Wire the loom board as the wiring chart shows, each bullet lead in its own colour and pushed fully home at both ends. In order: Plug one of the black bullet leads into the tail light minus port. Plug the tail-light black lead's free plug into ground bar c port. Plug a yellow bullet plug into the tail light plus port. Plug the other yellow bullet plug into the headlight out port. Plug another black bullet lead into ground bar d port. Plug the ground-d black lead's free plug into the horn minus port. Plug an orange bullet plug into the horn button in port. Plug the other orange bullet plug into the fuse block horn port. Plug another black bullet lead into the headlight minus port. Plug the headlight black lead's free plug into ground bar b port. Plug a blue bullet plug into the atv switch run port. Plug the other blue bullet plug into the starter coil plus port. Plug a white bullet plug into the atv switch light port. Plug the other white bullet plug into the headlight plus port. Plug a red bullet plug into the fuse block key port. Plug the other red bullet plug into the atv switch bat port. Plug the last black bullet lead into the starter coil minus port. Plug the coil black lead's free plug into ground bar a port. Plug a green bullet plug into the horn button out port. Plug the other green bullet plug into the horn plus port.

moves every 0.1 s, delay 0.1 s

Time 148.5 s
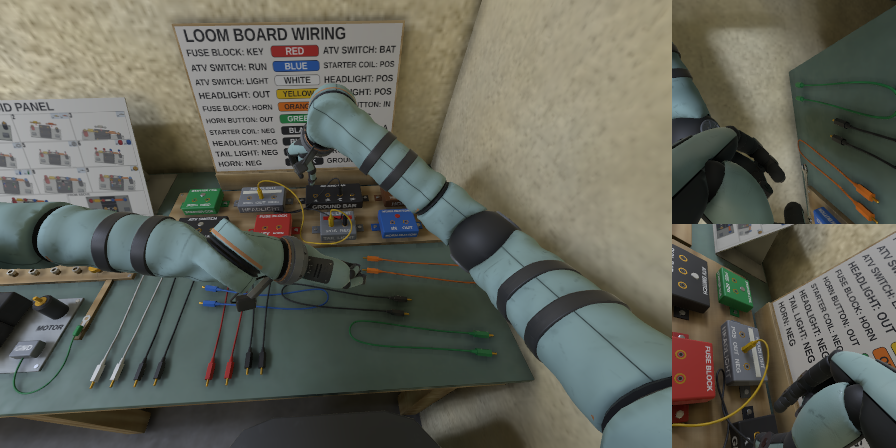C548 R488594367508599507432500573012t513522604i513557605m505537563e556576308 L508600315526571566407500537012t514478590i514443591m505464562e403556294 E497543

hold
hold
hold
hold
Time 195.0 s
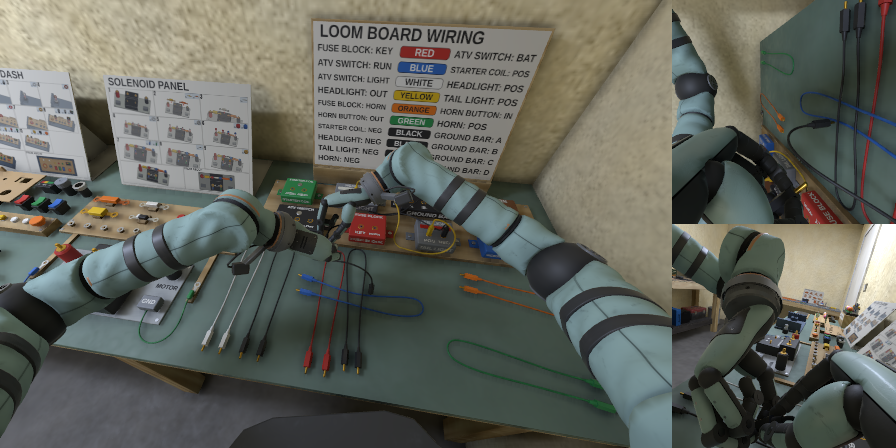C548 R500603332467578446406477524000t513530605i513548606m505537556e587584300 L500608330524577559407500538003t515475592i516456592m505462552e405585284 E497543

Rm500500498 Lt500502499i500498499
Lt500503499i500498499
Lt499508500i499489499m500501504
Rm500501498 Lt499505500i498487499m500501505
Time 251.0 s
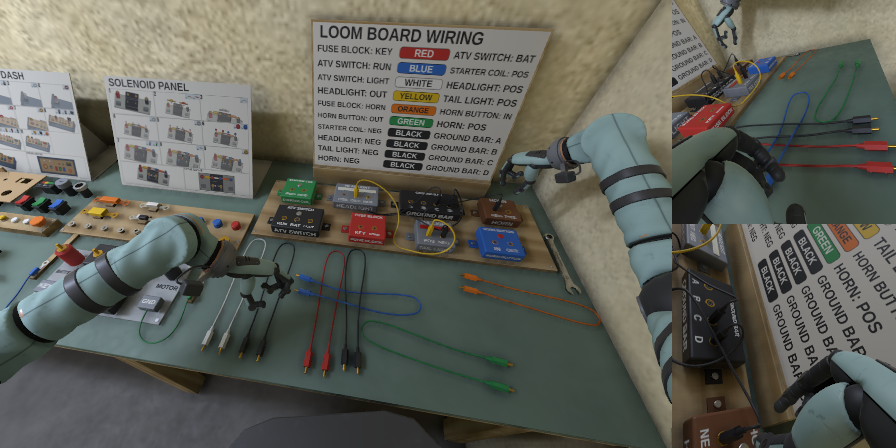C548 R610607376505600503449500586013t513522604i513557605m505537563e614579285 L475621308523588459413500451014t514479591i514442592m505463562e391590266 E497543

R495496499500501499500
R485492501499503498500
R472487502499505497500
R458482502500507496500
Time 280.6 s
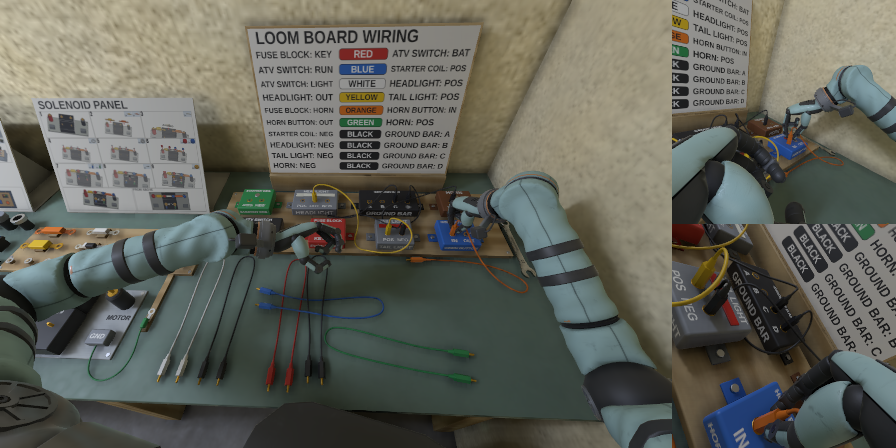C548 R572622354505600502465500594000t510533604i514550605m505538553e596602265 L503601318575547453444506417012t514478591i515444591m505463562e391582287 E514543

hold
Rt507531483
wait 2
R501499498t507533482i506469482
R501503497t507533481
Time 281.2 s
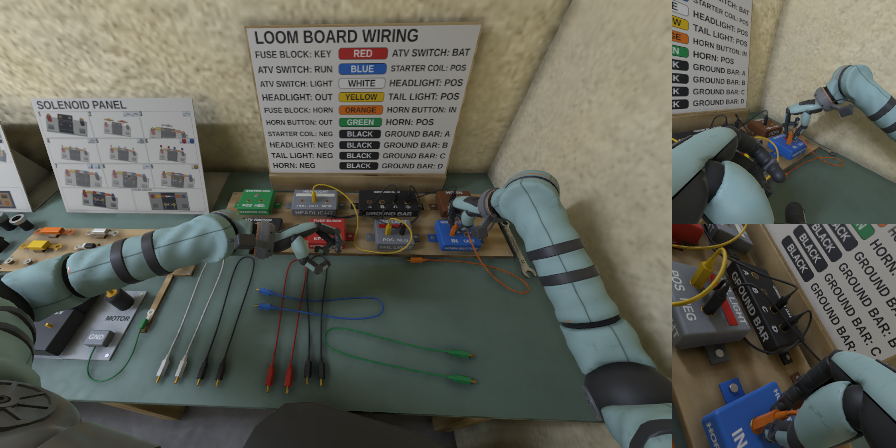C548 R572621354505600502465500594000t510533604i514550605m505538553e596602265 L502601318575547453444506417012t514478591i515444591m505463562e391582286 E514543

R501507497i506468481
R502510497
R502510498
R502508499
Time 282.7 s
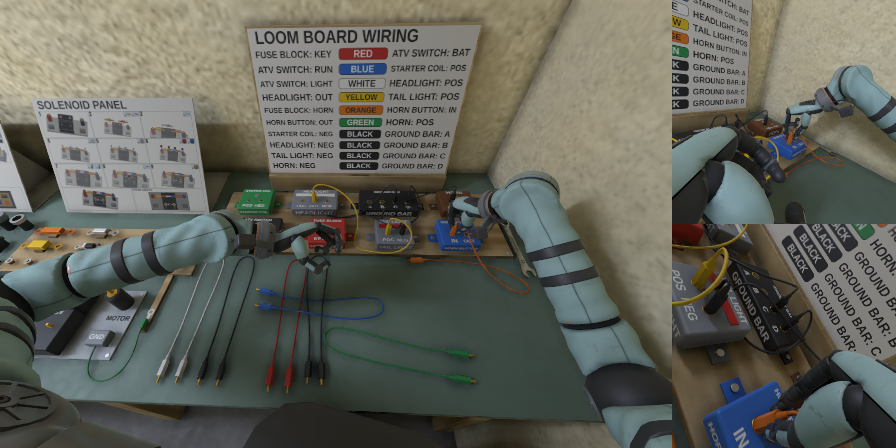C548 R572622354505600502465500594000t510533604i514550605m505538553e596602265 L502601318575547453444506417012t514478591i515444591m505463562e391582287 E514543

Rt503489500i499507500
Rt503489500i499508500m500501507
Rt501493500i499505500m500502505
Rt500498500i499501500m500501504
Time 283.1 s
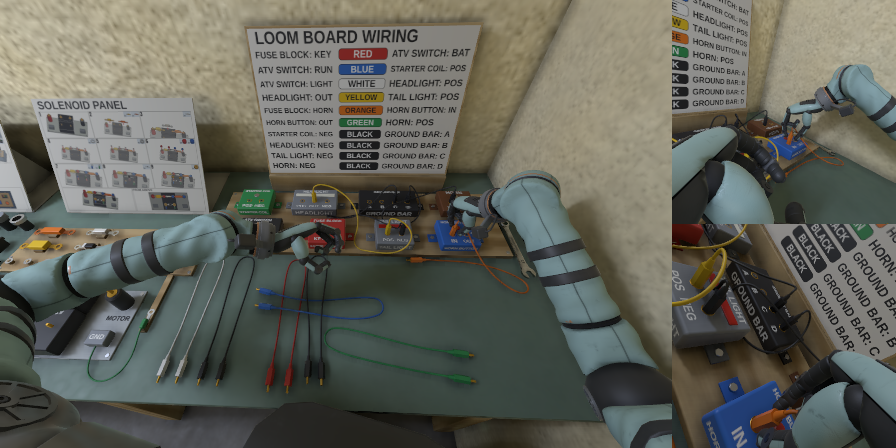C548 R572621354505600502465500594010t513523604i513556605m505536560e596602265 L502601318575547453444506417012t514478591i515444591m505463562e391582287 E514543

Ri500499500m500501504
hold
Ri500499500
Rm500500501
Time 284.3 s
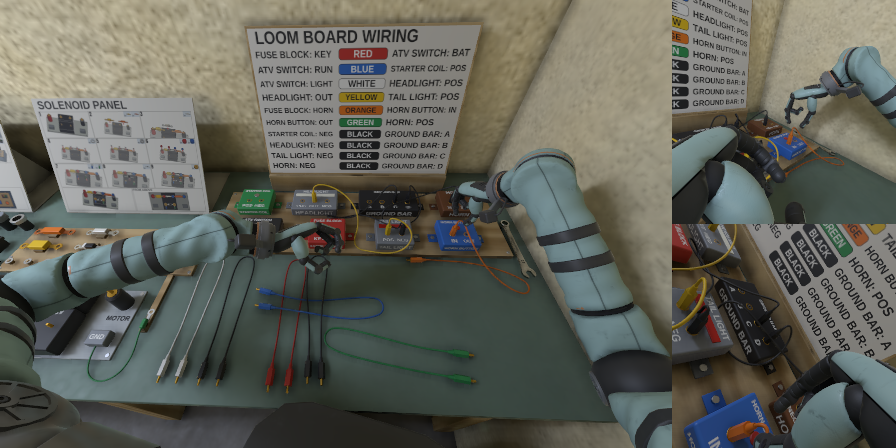C548 R572610354505600502465500594013t513521604i513556605m505537563e597598268 L502601318575547453444506417012t514478591i515444591m505463562e391582287 E514543

hold
R500498499
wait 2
Rt500497501i500505501
Rt499488502i499516502
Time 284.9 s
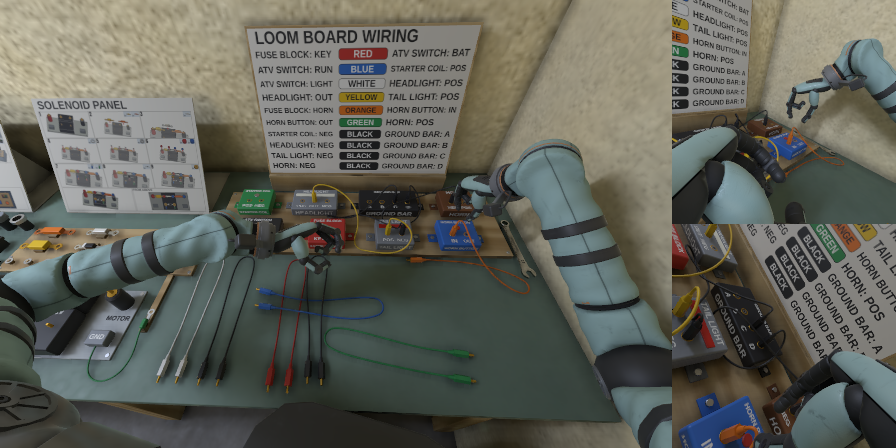C548 R572608354505600502465500594013t513521604i513556605m505537563e598596269 L502601318575547453444506417012t514478591i515444591m505463562e391582287 E514543

Rt500476501i500526500
Rt500472499i500527498
Rt501478497i501519496
Rt500488497
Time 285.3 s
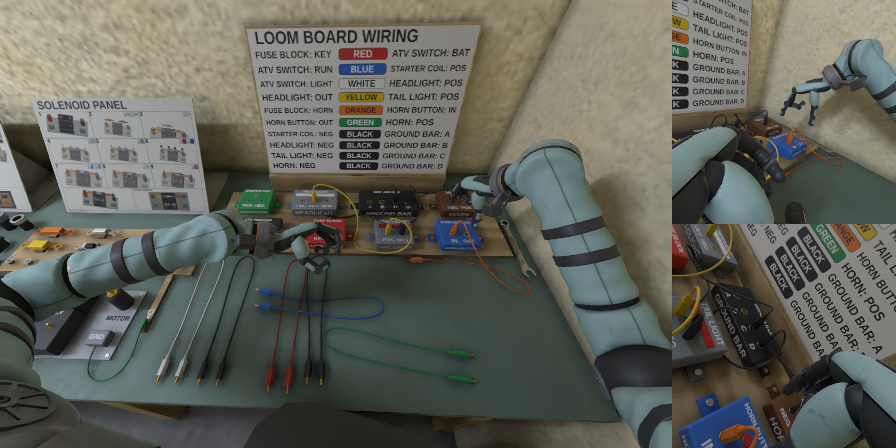C548 R572608354505600502465500594050t513497605i512583605m505537563e598596269 L502601318575547453444506417012t514478591i515444591m505463562e391582287 E514543

hold
Ri500501500
hold
hold
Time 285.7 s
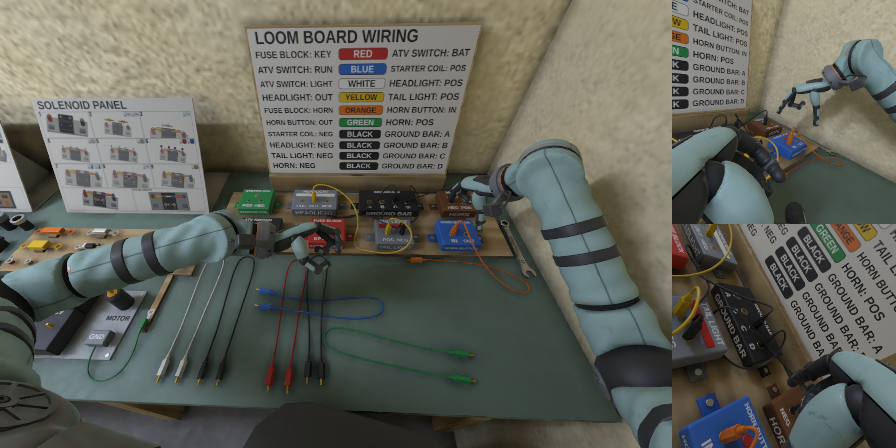C548 R572608354505600502465500594061t513490603i513590603m505537563e598597269 L502601318575547453444506417012t514478591i515444591m505463562e391582287 E514543

hold
R499496498500502502500t500507501i500497501
R498493497499505503500t501511498i500492501
R495494495499506503500t500514493i500489497
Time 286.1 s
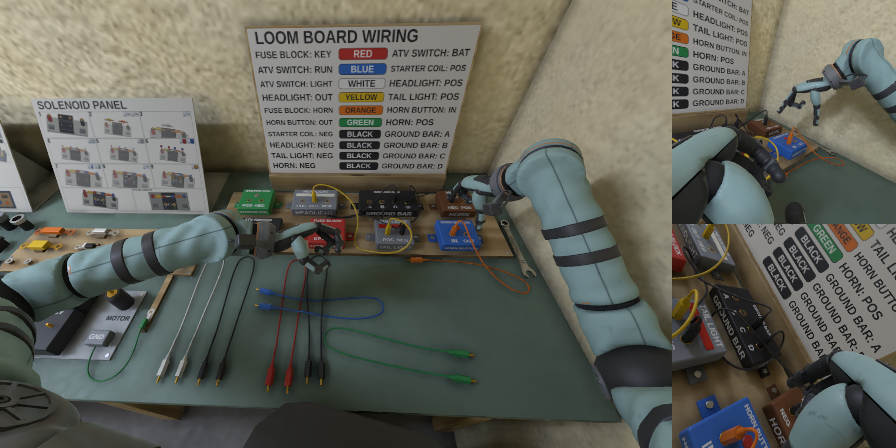C548 R572607353503600501467500594057t513493604i513588604m505537563e598597269 L502601318575547453444506417012t514478591i515444591m505463562e391582287 E514543

R493498493499506504500t500514487i500488492e494506499
R491501492500506504500t500511489i500488487
R489503490500505503500t501512492i500490489
R487506489499505503500t502511497i501490494
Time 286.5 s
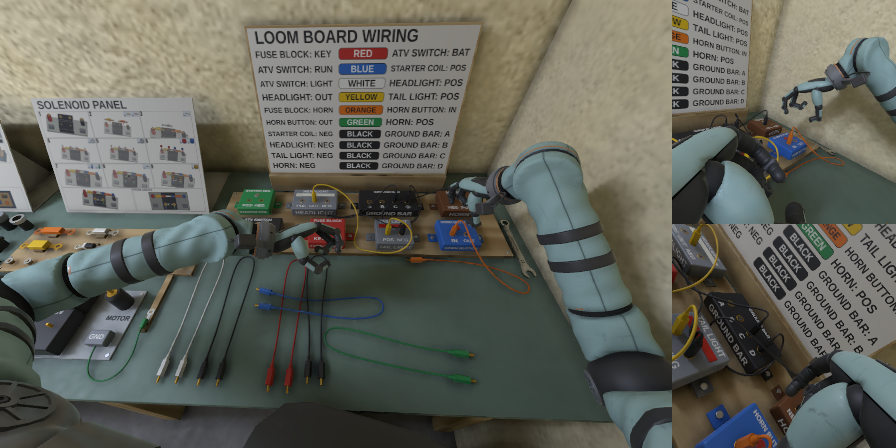C548 R568607351498600501476499597032t513509592i513571595m505537563e596599268 L502601318575547453444506417012t514478591i515444591m505463562e391582287 E514543

R487508489499505504500t501508499i501490498
R487508490499505504500t500505500i501489500
R488509490499505503500t500503500i500495500
R488510490500505503500t500501500i500495500
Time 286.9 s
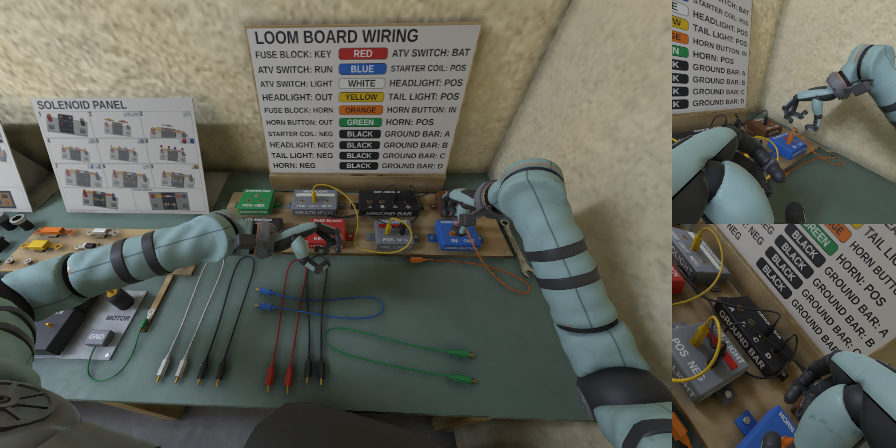C548 R562611347493600499484499599016t514519591i514559592m505537563e594603265 L502601318575547453444506417012t514478591i515444591m505463562e391582287 E514543

R488511490500504503500
R488511490500504503500t500501500
R489511491499505503500t500503500i500499500
R490512491499505503500t500502499i500497499
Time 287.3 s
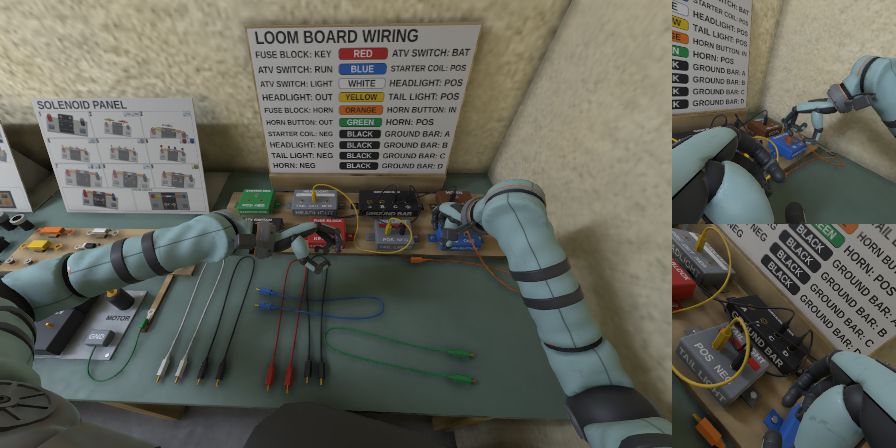C548 R556616343488599500491499600014t514520591i514556592m505537562e591608261 L502601318575547453444506417012t514478591i515444591m505463562e391582287 E514543

R491512492499505503500t501508497i502491496m500500498
R492512493500504503500t500501499i500498499m500500499
R494511494500504503500i500502501m500500501
R496511495t500498501m500500501
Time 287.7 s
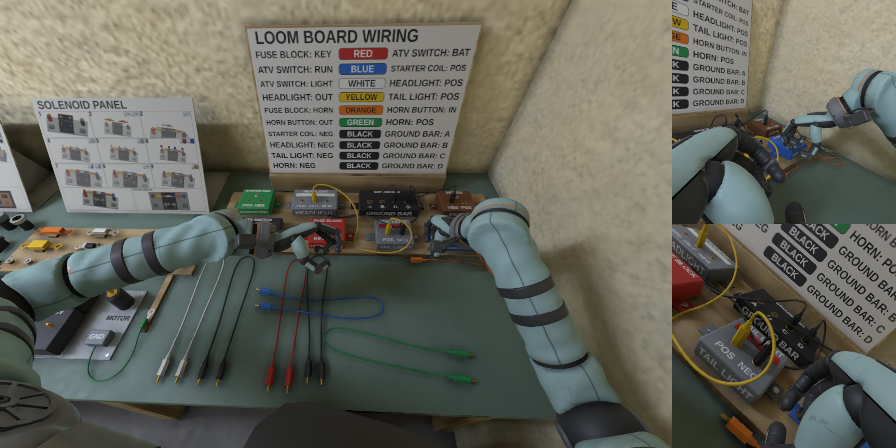C548 R552622340484599500498500600006t514525589i515551590m505537561e588612257 L503601318575547453444506417012t514478591i515444591m505463562e391582287 E514543

R497509497
R499505498
hold
hold
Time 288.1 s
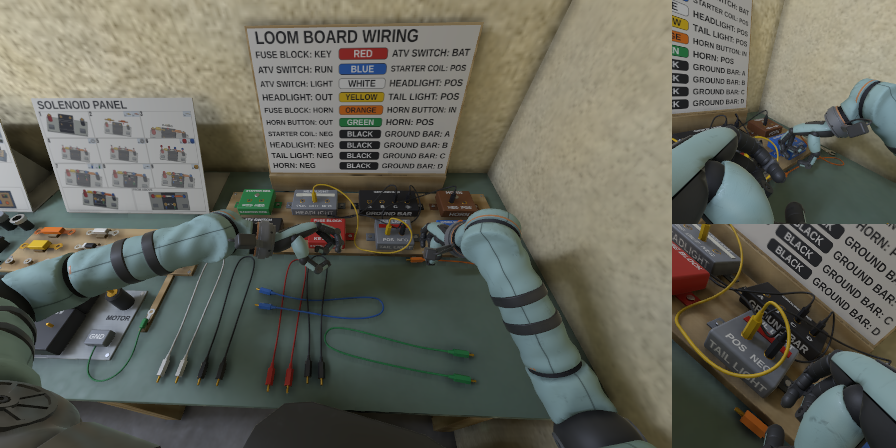C548 R551626339483599500499500600010t514523590i515555592m505537562e587614255 L503601318575547453444506417012t514478591i515444591m505463562e391582287 E514543

hold
R500508499
R500517499500500501500
R500518499
R500514498
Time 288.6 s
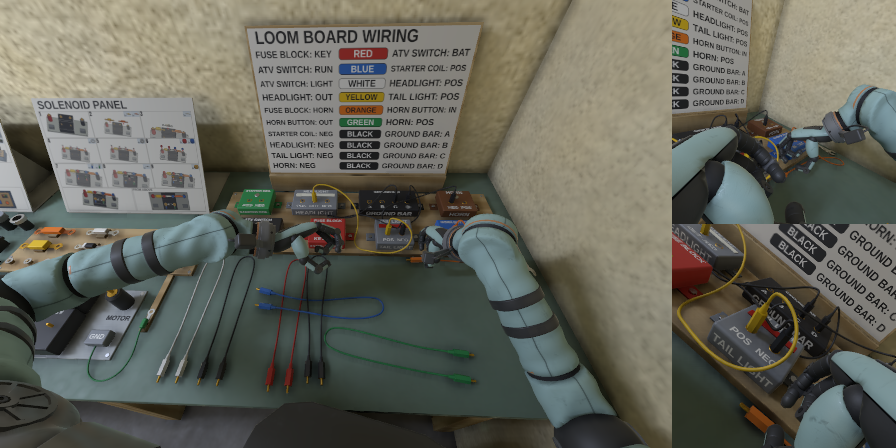C548 R551630339482598500499500600010t514523590i515555592m505537562e587615253 L503601318575547453444506417012t514478591i515444591m505463562e391582287 E514543

R501510498
R501507499
R500505497
R500502495
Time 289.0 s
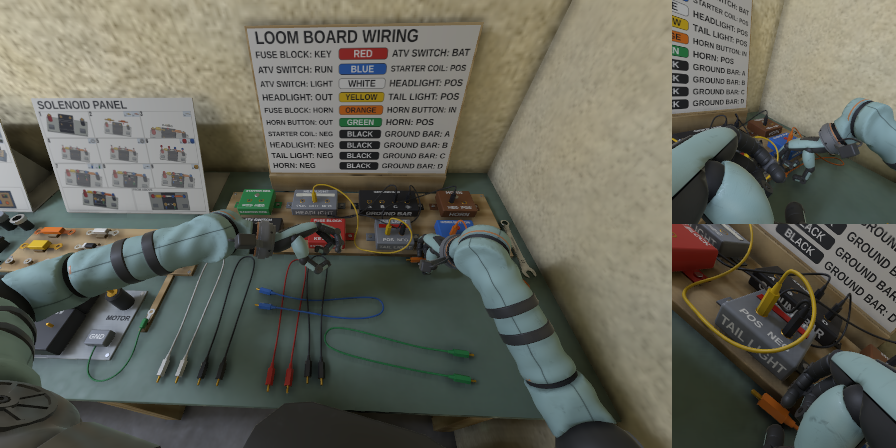C548 R551635339482598500499500600010t514523590i515555592m505537562e587616251 L503601318575547453444506417012t514478591i515444591m505463562e391582287 E514543

R501502493
R501503492i499501501
R501504490
R501505487
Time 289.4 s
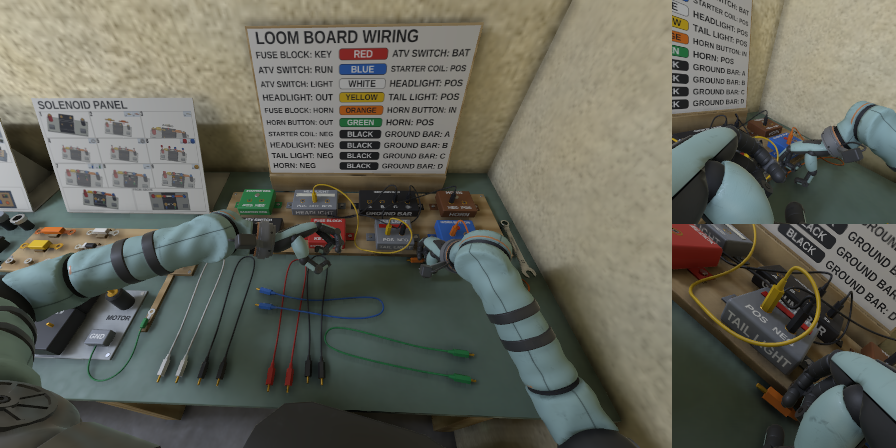C548 R551636337482598500499500600010t514523590i515555591m505537562e587617250 L503601318575547453444506417012t514478591i515444591m505463562e391582287 E514543

R501505486i499502502
R501503487
R501500491
R501494498
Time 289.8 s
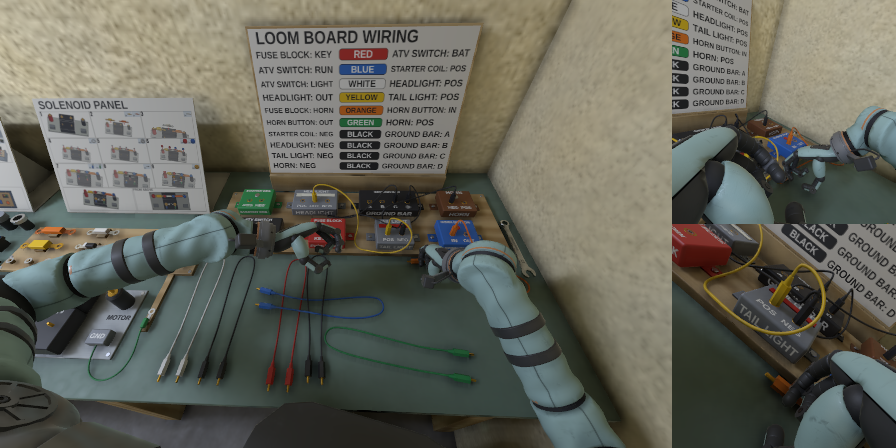C548 R551637332482598501499499600010t514523590i514556591m505537562e588619245 L503601318575547453444506417012t514478591i515444591m505463562e391582287 E514543

R502487501i500499500
R504482500
R504480500
R503481501
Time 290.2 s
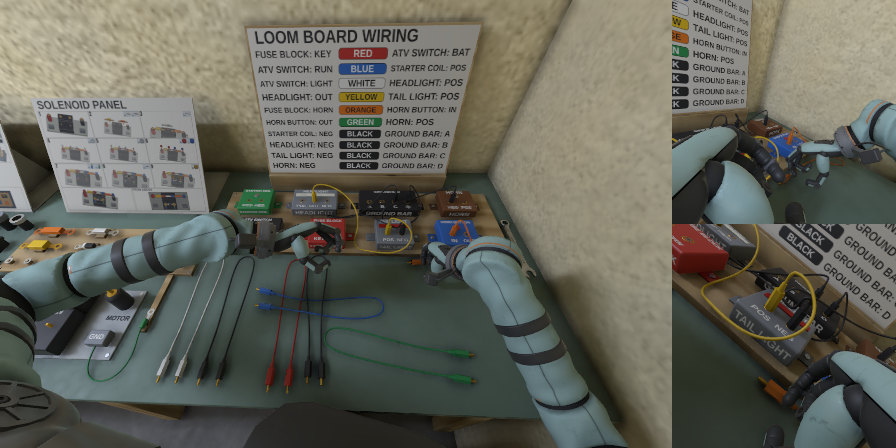C548 R552632332482598500499500600011t514523590i514557592m505536562e588618246 L503601318575547453444506417012t514478591i515444591m505463562e391582287 E514543

R502488500
R501495500
R501498499
hold
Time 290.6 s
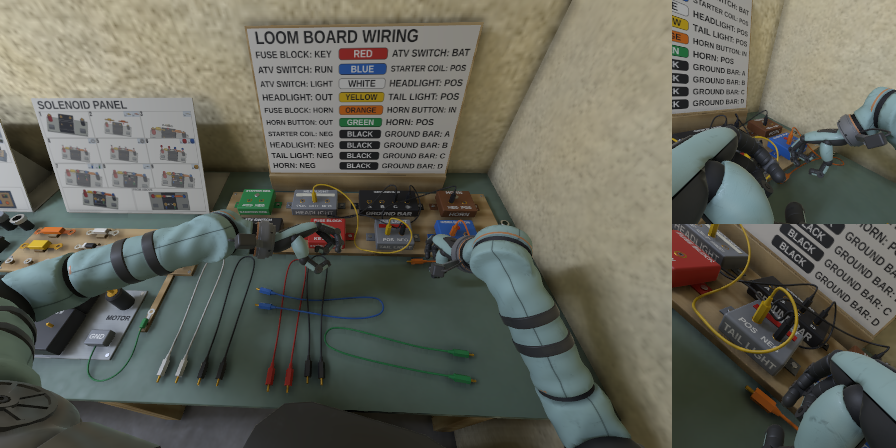C548 R553627332482598500499500600011t514523590i514556592m505536562e589617249 L503601318575547453444506417012t514478591i515444591m505463562e391582287 E514543

hold
hold
hold
hold
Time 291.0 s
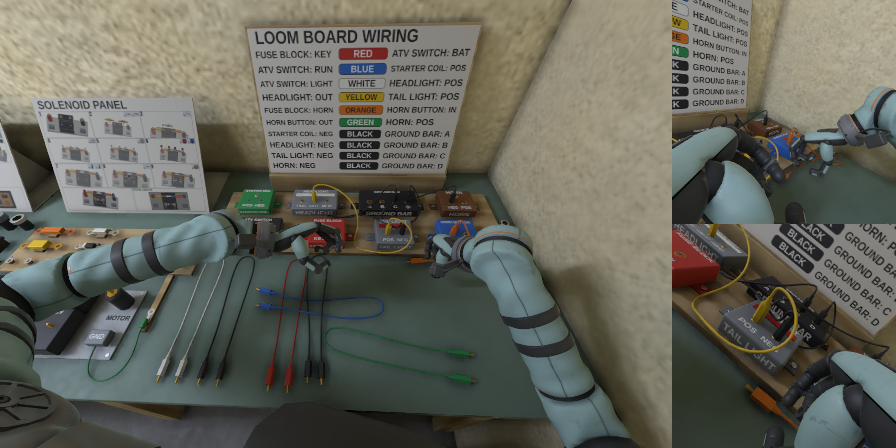C548 R553627332482598500499500600011t514523590i514556592m505536562e589617249 L503601318575547453444506417012t514478591i515444591m505463562e391582287 E514543

hold
hold
hold
hold
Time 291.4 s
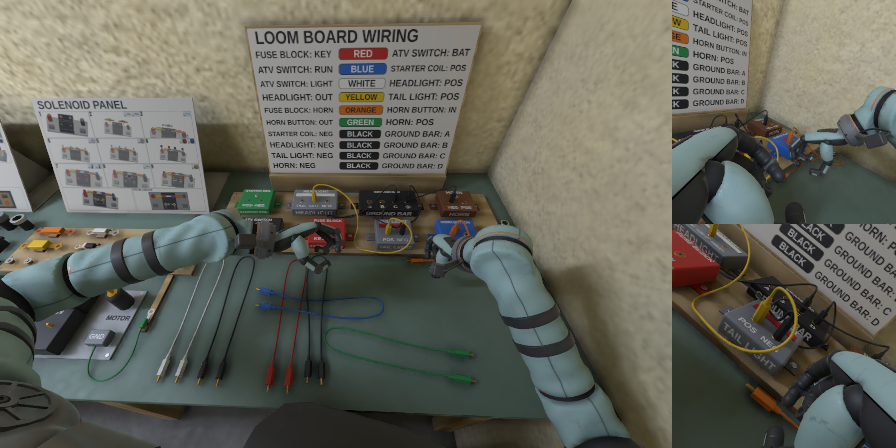C548 R553627332482598500499500600011t514523590i514556592m505536562e589617249 L503601318575547453444506417012t514478591i515444591m505463562e391582287 E514543

hold
hold
hold
hold
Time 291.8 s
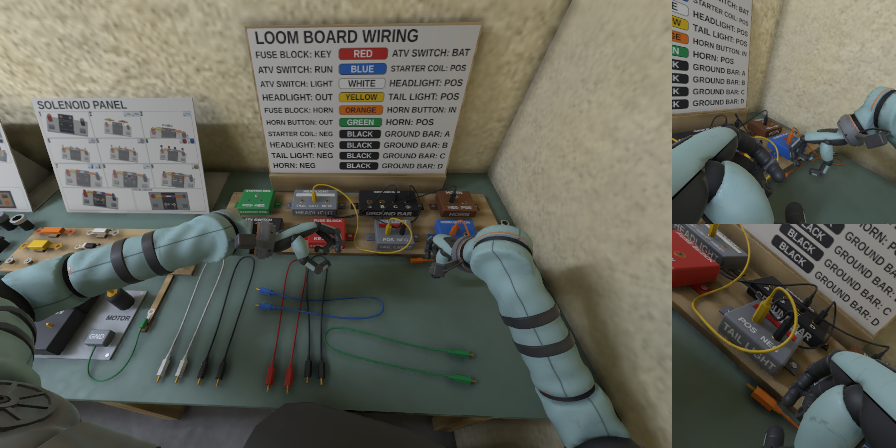C548 R553627332482598500499500600011t514523590i514556592m505536562e589617249 L503601318575547453444506417012t514478591i515444591m505463562e391582287 E514543

hold
hold
hold
hold
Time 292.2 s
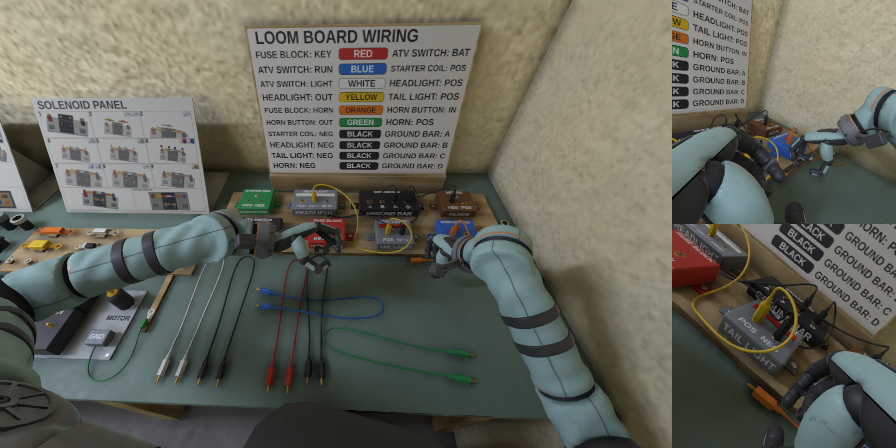C548 R553627332482598500499500600011t514523590i514556592m505536562e589617249 L503601318575547453444506417012t514478591i515444591m505463562e391582287 E514543

hold
hold
hold
hold
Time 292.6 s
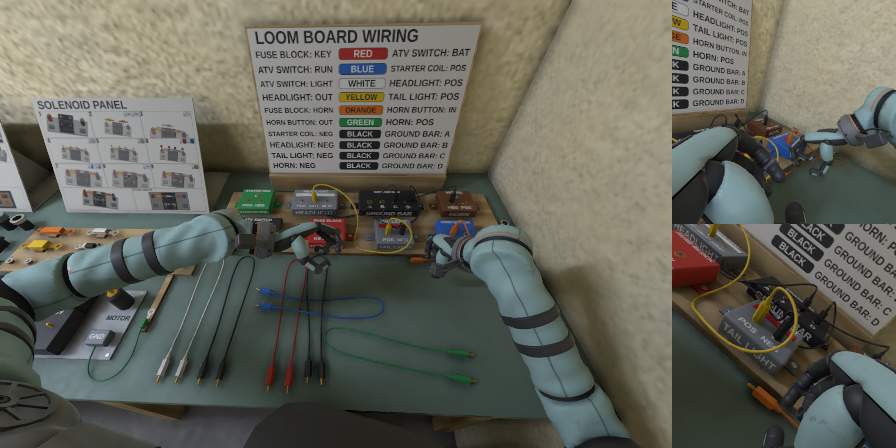C548 R553627332482598500499500600011t514523590i514556592m505536562e589617249 L503601318575547453444506417012t514478591i515444591m505463562e391582287 E514543

hold
hold
hold
hold
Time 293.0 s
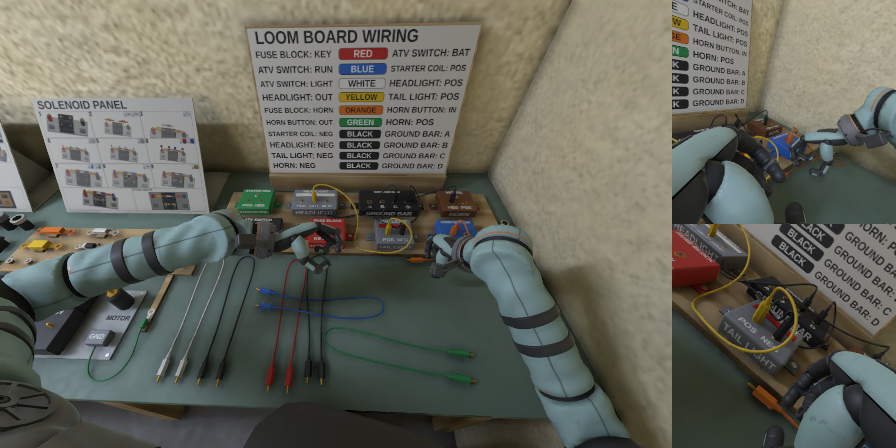C548 R553627332482598500499500600011t514523590i514556592m505536562e589617249 L503601318575547453444506417012t514478591i515444591m505463562e391582287 E514543

hold
hold
hold
R511488499500507500500 L502496500506503503500t499504500i499496501
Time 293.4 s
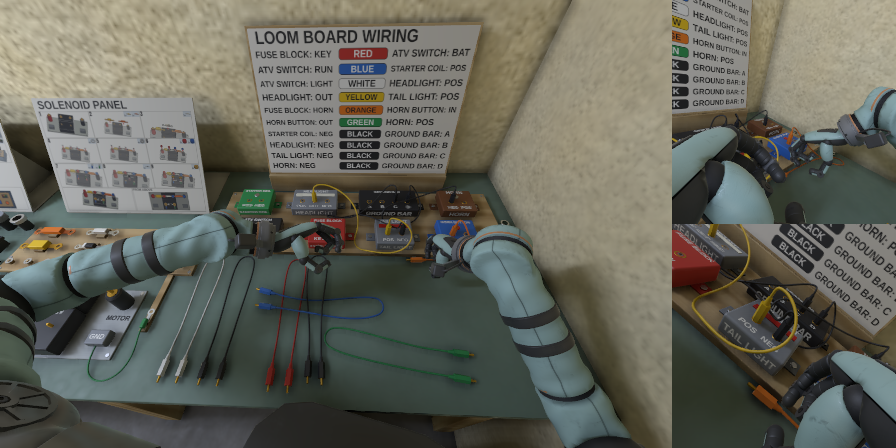C548 R553627332482598500499500600011t514523590i514556592m505536562e589617249 L503601318575547453444506417012t514478591i515444591m505463562e391582287 E514543

R522478498500513500500 L504493500512507507500t499507500i499493501
R532479497500515500500 L508494501514508508500i499493500
R538483497500515500500 L511495503514508508500
R535487497500515500500 L513496504514508508500
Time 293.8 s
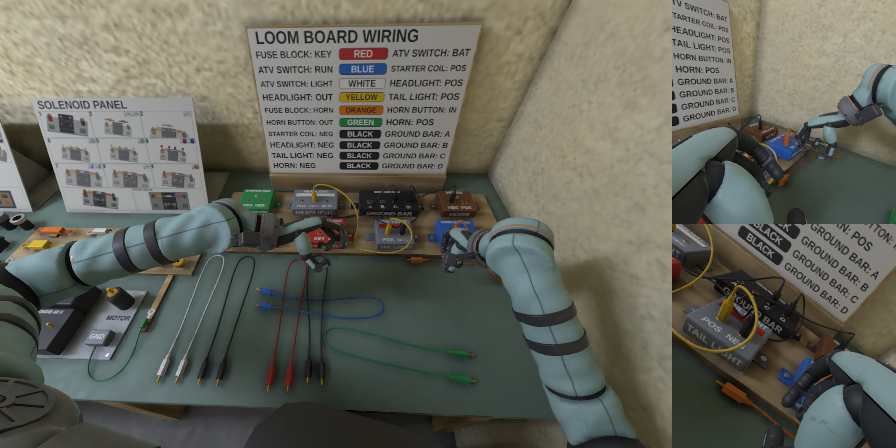C548 R561621332482598502515500599011t514523590i514556592m505536562e590616249 L504600319567559455437513423020t514483591i514438592m505463562e393580291 E514543

R527491498500514499500 L515498505514508508500
R514495498500509499500 L517500506514508508500
L518501507514508508500
R500499499 L520502507514508508500
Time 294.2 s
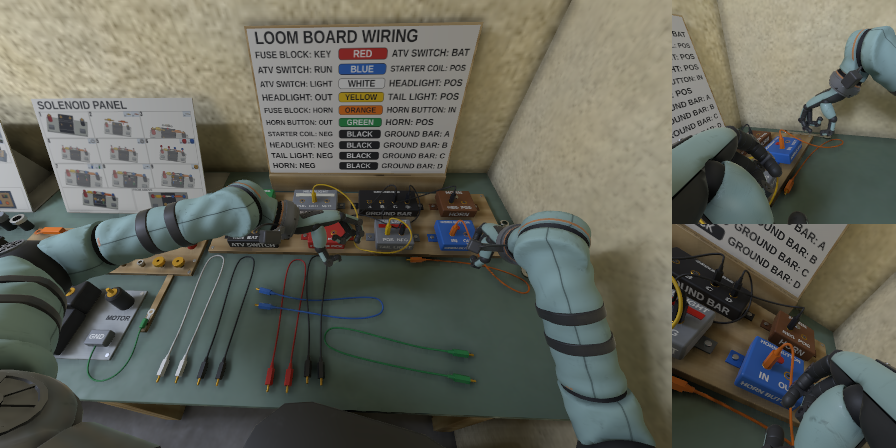C548 R573617332483598506533500594011t514523590i514556592m505536562e592616249 L510600322553575462426520436022t514485591i514436591m505463562e400578299 E514543

L522503508514508508500
L523504509514508508500
L524506509514508508500
L524507509515508507500
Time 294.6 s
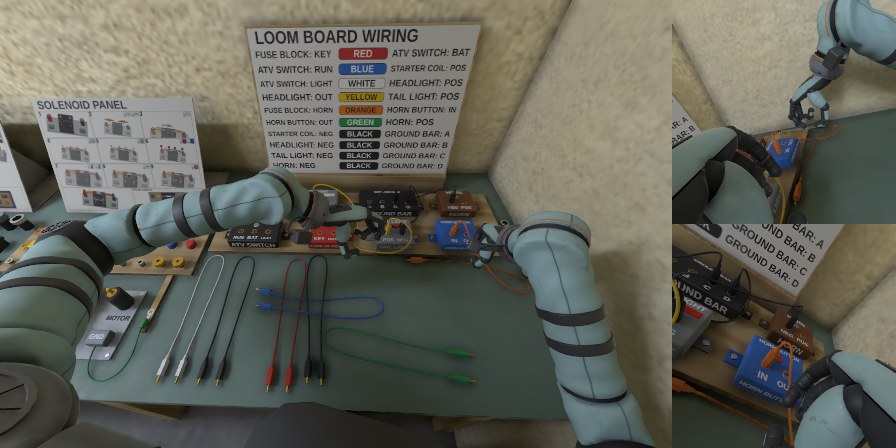C548 R573617332483598506534500594011t514523590i514556592m505536562e592616248 L519603326539588473416522450022t514485591i514436591m505463562e411578308 E514543

L524507509515508507500
L524508509514508508500
L524509509514508508500
L524510509515508508500
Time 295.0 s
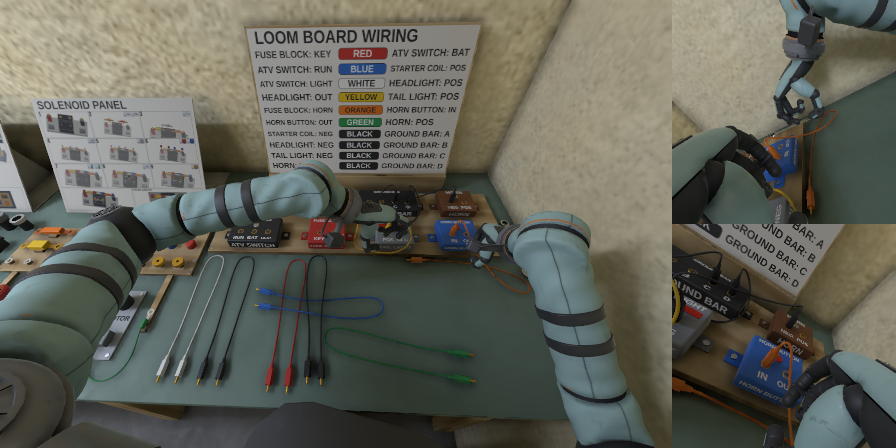C548 R573617331483598506534500594011t514523590i514556592m505536562e592616248 L529607331526596489408521466022t514485591i514436591m505463562e425578314 E514543

L523511509515508508500
L522511508514508507500
L520512507514508507500
L519512507514508507500
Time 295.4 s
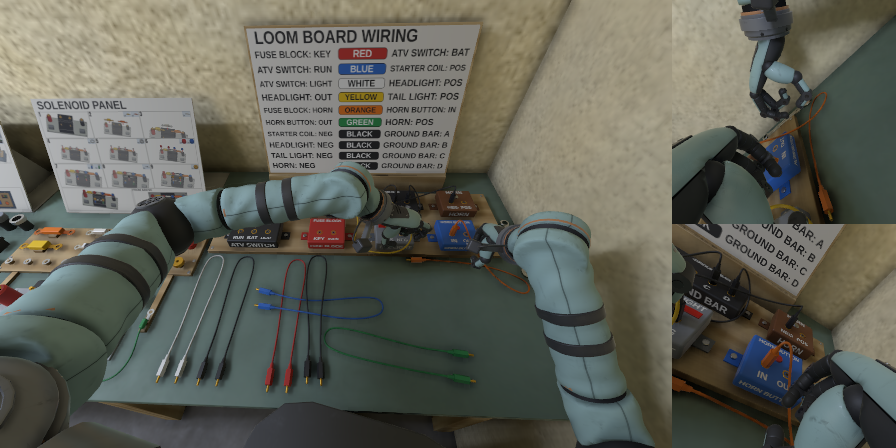C548 R573617331483598506534500594011t514523590i514556592m505536562e591616248 L539613336514599507403515482022t514485591i514436591m505463562e438577318 E514543

L517512506515508507500
L515513505515508508500
L513514504514507507500
L511518503510505505500
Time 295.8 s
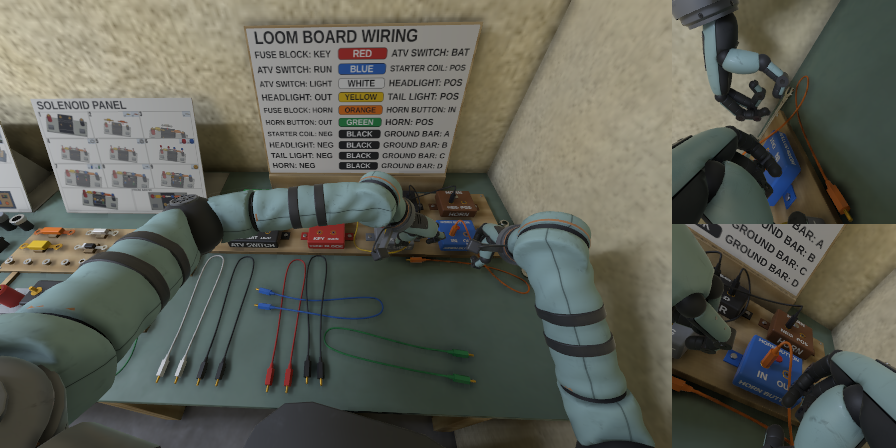C548 R573617331483598506534500594011t514523590i514556592m505536562e591616248 L547619340505596527400506497022t514485591i514436591m505463562e449577319 E514543

L509521503506504503500
L504513502503502502500
hold
L499499499
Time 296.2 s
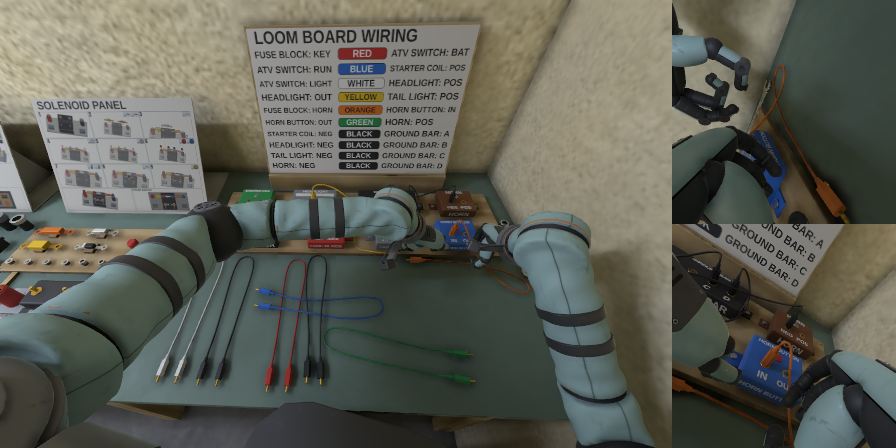C548 R573617331483598506534500594011t514523590i514556592m505536562e591616248 L550627342501593537400499504022t514485591i514436591m505463562e455580317 E514543

hold
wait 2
L499498500
R499498500
hold
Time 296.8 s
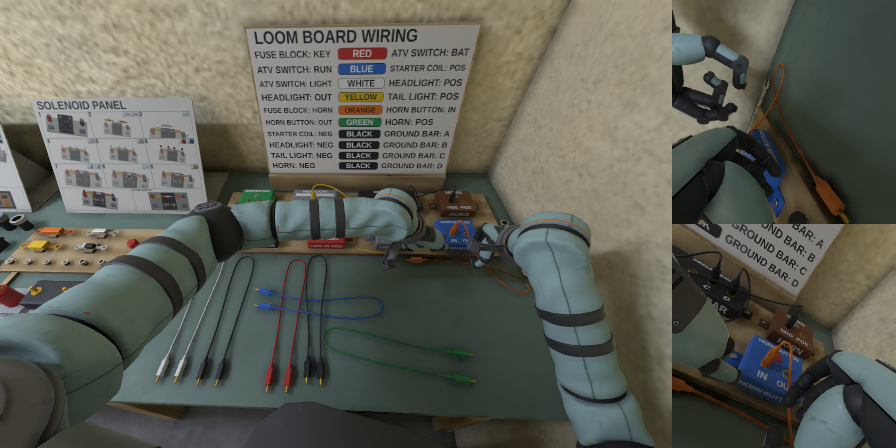C548 R573617331483598506534500594011t514523590i514556592m505536562e591616248 L550627342501593537400499504022t514485591i514436591m505463562e455580317 E514543

hold
hold
L497506501
L495513502
L496515502
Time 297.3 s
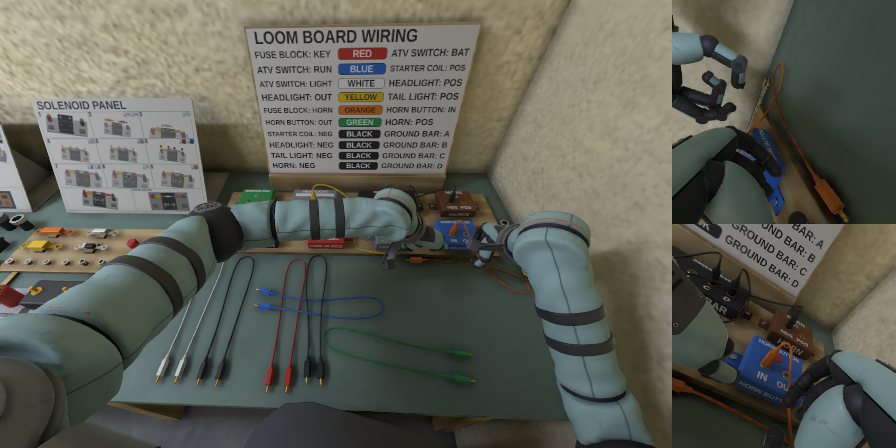C548 R572617332483598506534500594011t514523590i514556592m505536562e591616249 L550628343501593537400499503022t514485591i514436591m505463562e455581317 E514543

L498513502
L499510501
L500508500
L500506499
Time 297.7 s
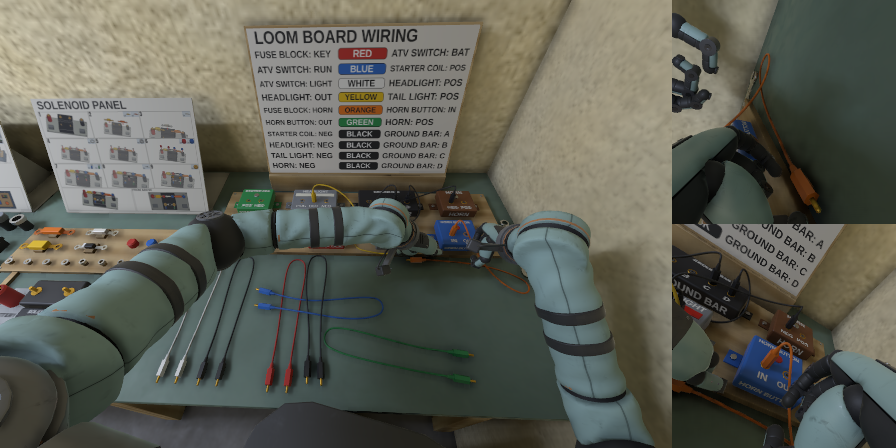C548 R573617332483598506534500594011t514523590i514556592m505536562e591616249 L549634344501593537400499504022t514485591i514436591m505463562e455584315 E514543

L499505499
R499499499 L499503499
L499501499
L499501499
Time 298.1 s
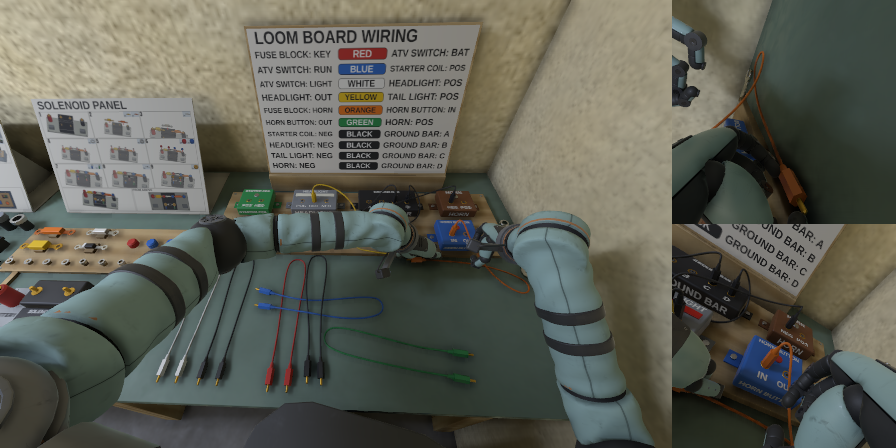C548 R572617332483598506534500594011t514523590i514556592m505536562e591616249 L549637344501593537400499504022t513485591i513436591m505463562e455585315 E514543

hold
hold
hold
hold
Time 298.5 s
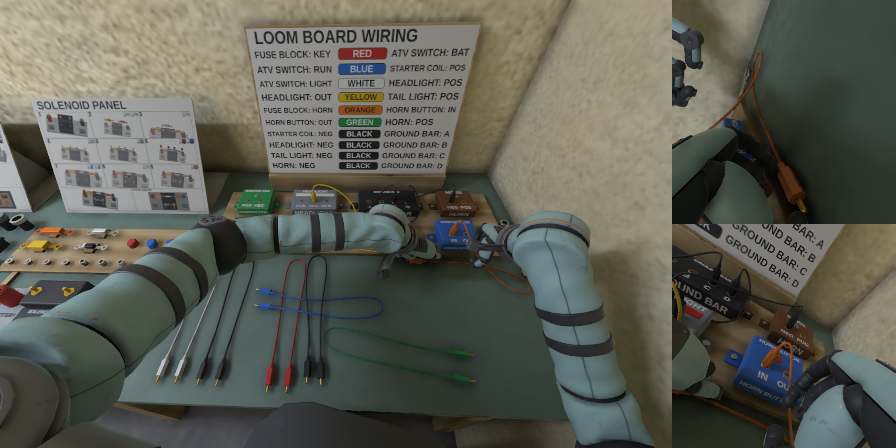C548 R572617332483598506534500594011t514523590i514556592m505536562e591616249 L549637344501593537400499503022t514485591i513436591m505463562e455585315 E514543

L499498497
L499498494
L499498490
L499498487
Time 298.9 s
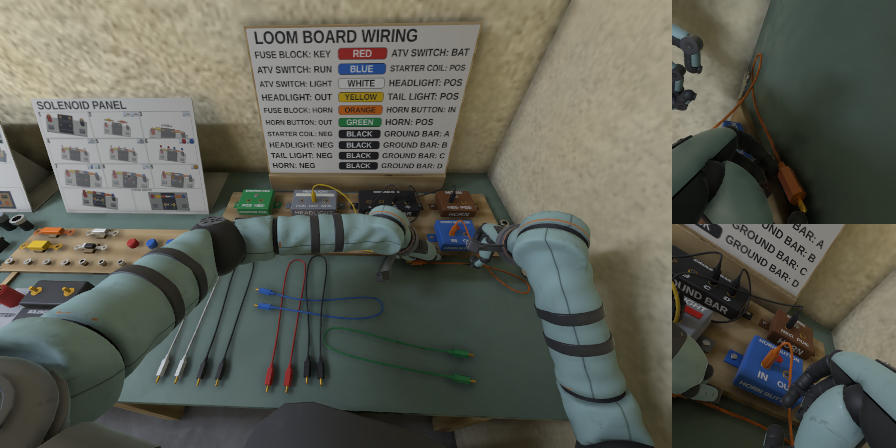C548 R572617331483598506534500594011t514523590i514556592m505536562e591616248 L549637342501593537400499504022t514485591i513436591m505463562e455585315 E514543

L499498485
L499499484
L499499484
L499498486
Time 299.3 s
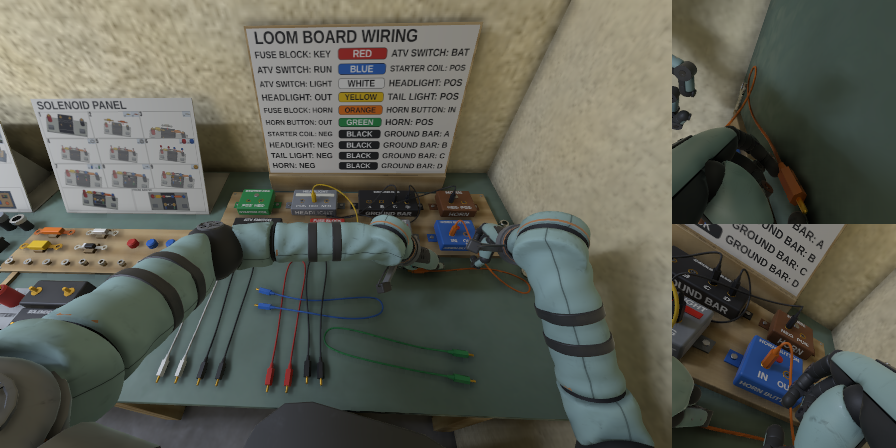C548 R572617331483598506534500594011t514523590i514556592m505536562e591616248 L549637336501593537400500503022t514485591i513436591m505463562e453587314 E514543

L499498491
L499498495
L499495498
L500490500
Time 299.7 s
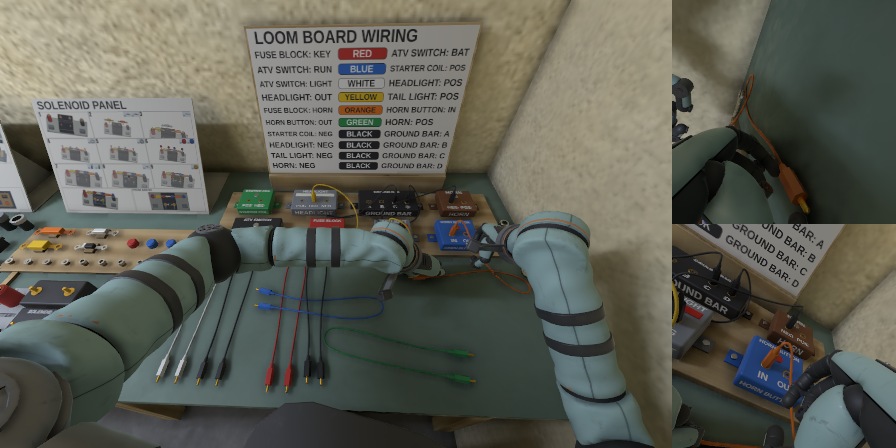C548 R572617332483598506534500594011t514523590i514556592m505536562e591616249 L549637333501593537400499504022t514485591i513436591m505463562e453588313 E514543

L500482501
L499476501
L499474500
L499475499
